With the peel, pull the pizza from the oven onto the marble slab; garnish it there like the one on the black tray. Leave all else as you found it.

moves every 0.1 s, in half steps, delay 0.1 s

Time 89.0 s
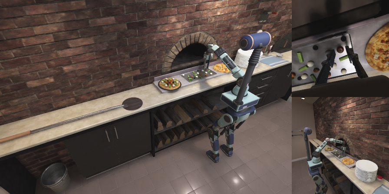C537 R687745729500600500592500539042e680661643

hold
hold
R498500500
R498504500
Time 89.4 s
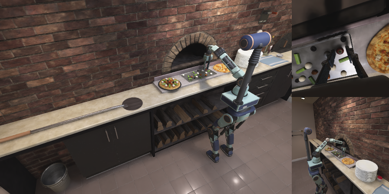C537 R687747729500600500592500539042e680661643

R500508500
R500510500e494508501
R500510500e494508501
R500508500e496504501
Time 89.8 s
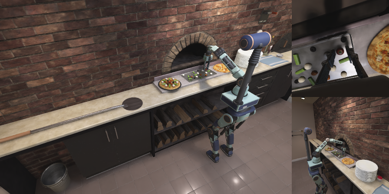C537 R687748729500600500592500539042e679662643

R502508500
R500500500
hold
R500500500
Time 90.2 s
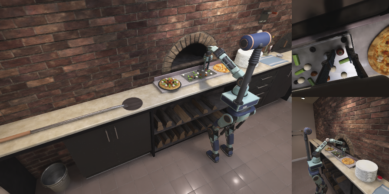C537 R687749729500600500592500539042e679662643

hold
hold
hold
R500498500
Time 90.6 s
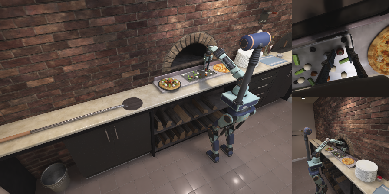C537 R687749729500600500592500539042e679662643

R500496500500500500483
R500496500
hold
hold
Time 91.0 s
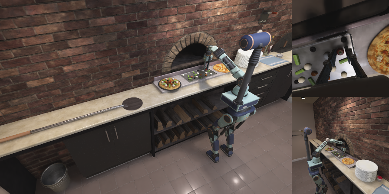C537 R687748729500600500592500539029e679662643

hold
hold
R502482500500500500497
R506464501
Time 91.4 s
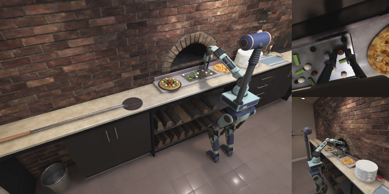C537 R687748729500600500592500539028e679662643

R521444504
R540436508
R567448509
R586468513e538490519
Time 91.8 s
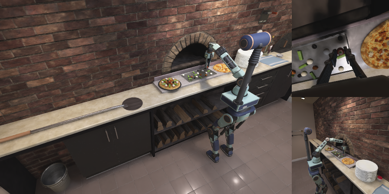C537 R694736730500600501592499539028e685657643

R599488515e540498525
R599498515e540500527
R600500512e542500528
R601500514500500500500e545504530
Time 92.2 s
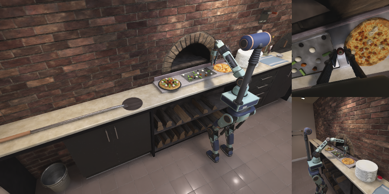C537 R715733733500600500592500539028e694657649

R601504514e547508531
R599508515e547512531
R588526513e541518530
R573546510e532520528
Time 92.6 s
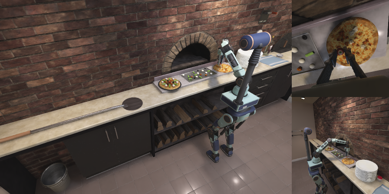C537 R737734736500600500592500539028e704660656

R546552507e517520521
R519544502
R502526500
R500510500500500500507
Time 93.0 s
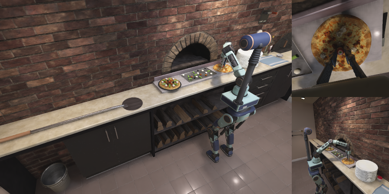C537 R745744737500600500592500539028e706663659

hold
hold
hold
hold
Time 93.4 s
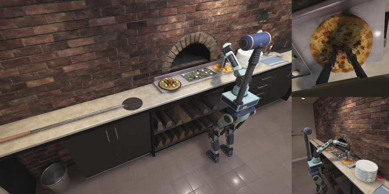C537 R745745737500600500592500539035e707663659

hold
R498484498
R493464495500498500497
R474450485500490500497
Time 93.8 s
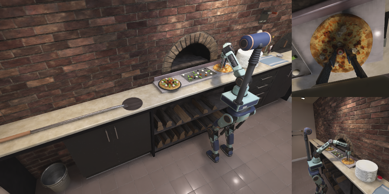C537 R745743737500600500592500539035e707661658

R455448470500480500500
R434462456500472500500e459456447
R422480448500468500500
R418494447498466498500
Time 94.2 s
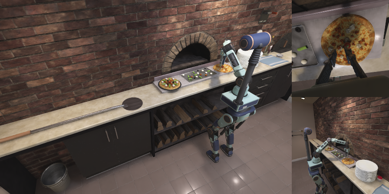C537 R734733730500600501584500554032e699652647

R422498446498464498500
R425500450498466500500
R425498450500466500500e477472446
R425498452500466500500e479474447
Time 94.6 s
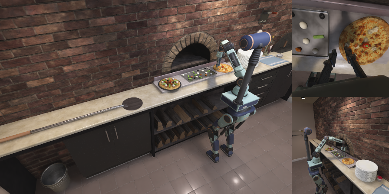C537 R716733718500600500567500574032e693644633

R427500452498466500500e488476449
R427500452498466500500e492478453
R423500450498464500500e492478451
R420500449498464500500e494480452
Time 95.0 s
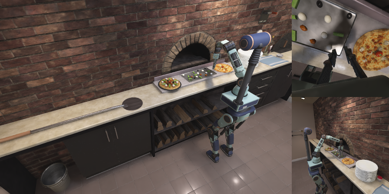C537 R700733708500600500546500589032e691639622

R420502447498466500500e497482454
R422508446500468500500e496486458
R427518452500470500500
R448528466498478500500
